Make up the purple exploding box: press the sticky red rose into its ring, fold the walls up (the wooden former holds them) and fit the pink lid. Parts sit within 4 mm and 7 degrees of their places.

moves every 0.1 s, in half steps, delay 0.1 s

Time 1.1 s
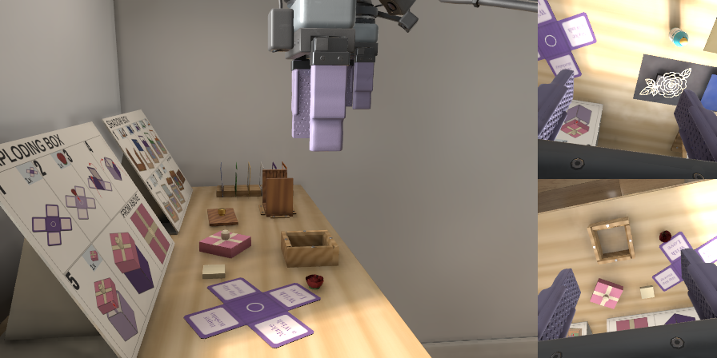C512 R537512437500600500510500400094e568388479 L512517355500600500509500400094e582490307

hold
B502497496
B507491486
B514482473
B520472461
B525463450
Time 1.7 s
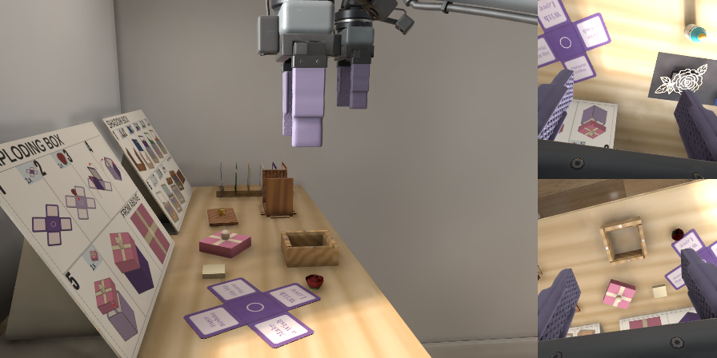C512 R537512447500600500504500400094e570388485 L508517367500600500504500400094e576490313

B529457441
B532453434
B533450429
B534448427
B534448428
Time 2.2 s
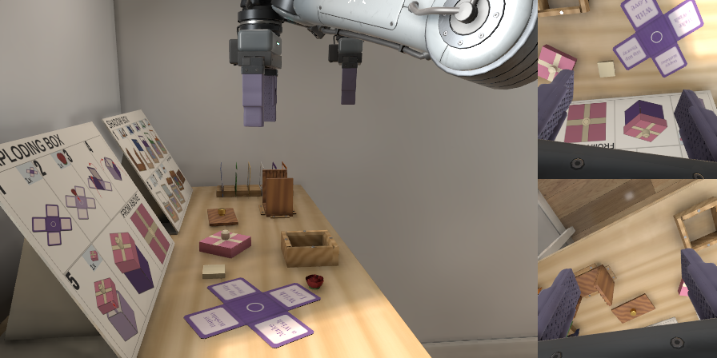C512 R546512492500600500479500402094e585388518 L497517421500600500479500402094e551490349

B533450431
B530455437
B526461445
B522468455
B517477466
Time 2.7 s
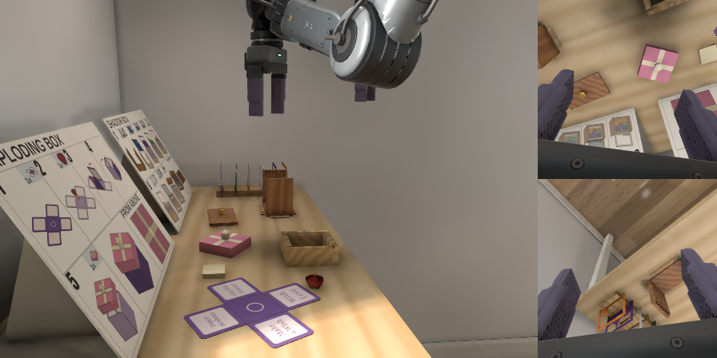C512 R565512533500600500456500410094e611388549 L500517476500600500456500410094e535490395

B510486479
B504495492
hold
hold
hold
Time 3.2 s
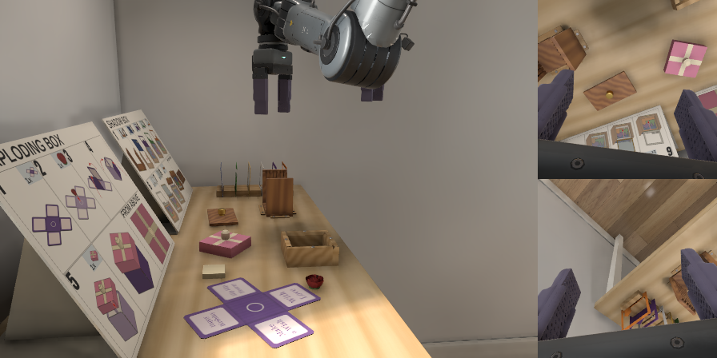C512 R570512540500600500451500413094e619388557 L502517487500600500451500413094e532490407

hold
hold
hold
L505508481500492500500
L509518459500482500500
L514530440500474500500
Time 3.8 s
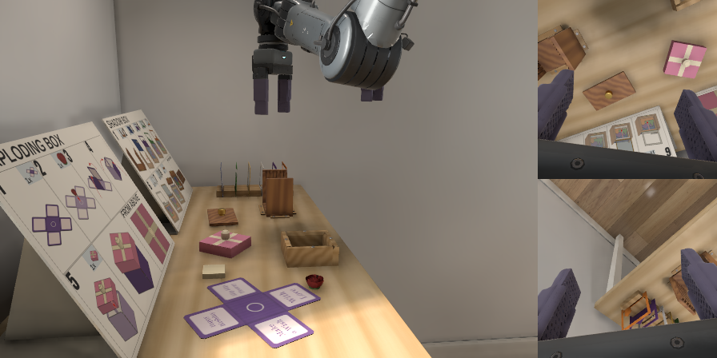C512 R570512540500600500451500413094e619388556 L503518485500600500453500412094e533491406

L515536428500468500500
L518540422500466500500
L518542422498464499500
L518542428498464499500
L517540430500464500500
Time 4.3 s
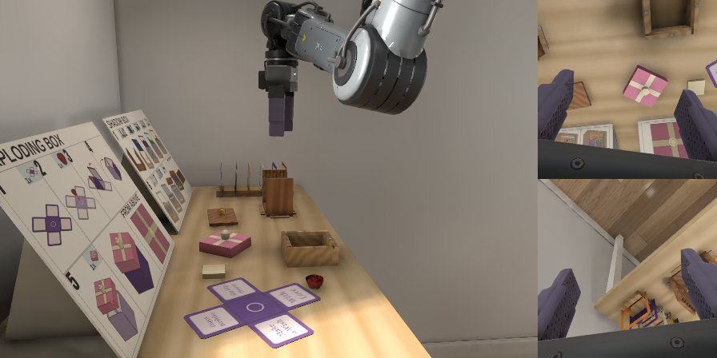C512 R570512540500600500451500413094e619388556 L507528466500600500482500402094e535499386

L516540431500464500500
L515542433500464500460
L515544435500464500460
L516546434498468499460
L516552431498472499500
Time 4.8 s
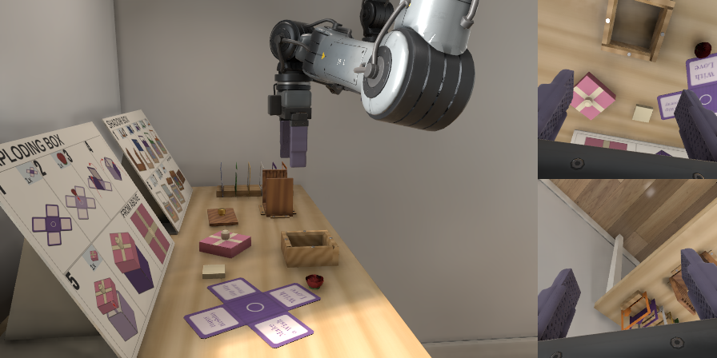C512 R570512540500600500451500413094e619388556 L512539447500600501517501401094e541502366

L518560425500476500460
L519566424499478502473
L517568427499478502500
L515570433500476500500
L515568438500476500500
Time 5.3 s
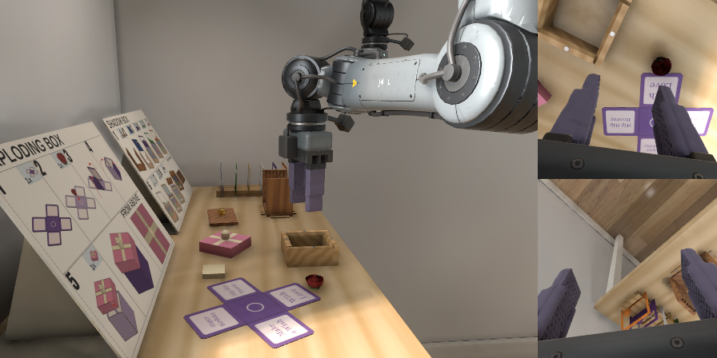C512 R570512540500600500451500413094e619388556 L517556426500600500541500409050e557501350

L513556454499482502500
L506540469499488502500
L501522486500494500500
L501506496
L500500500
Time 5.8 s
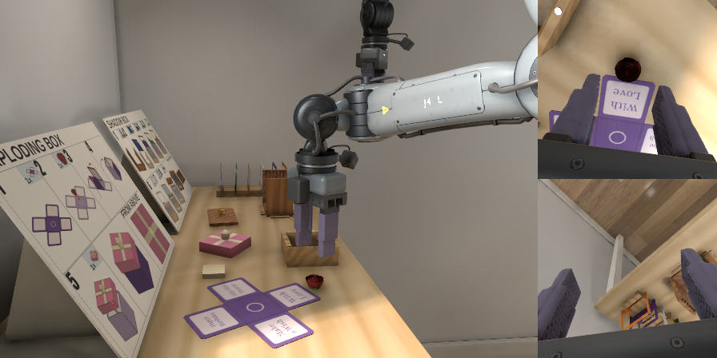C512 R570512540500600500451500413094e619388556 L519569415500600500554500416050e576499352

hold
L499502502
L500518500
L500536500
L502548501
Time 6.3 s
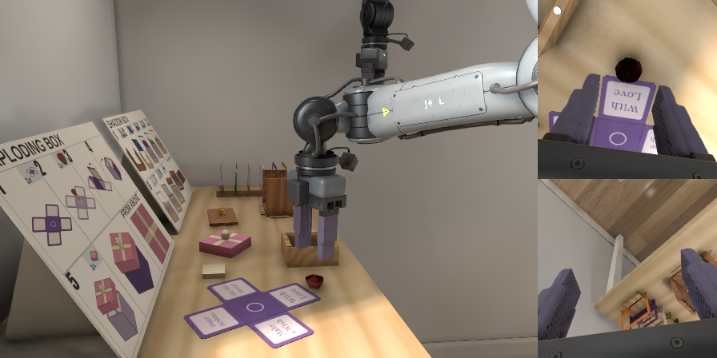C512 R570512540500600500451500413094e619388556 L519571415500600500554500416050e577499354

L500550500
L501546498
L503536500499500502475
L502522501
hold
